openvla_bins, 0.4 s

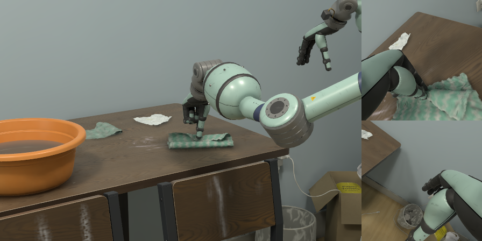R 400 -170 1810, 1 96 27, -53 -22 82, 96, tips 15 -12 123, 21 106 124, 4 106 125, -13 107 122. L 51 34 1677, 2 96 26, 35 24 -90, 0, tips 10 -39 126, 17 -50 125, 6 -44 64, -10 -43 57. Camera 1261, -1 -96 -27

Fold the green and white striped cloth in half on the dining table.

128 128 128 128 128 128 255 128 128 128 128 128 128 128 128 128 128 128 128 128 133 130 128 128 128 0 128 128 128 128 128 128 128 128 128 128 128 128
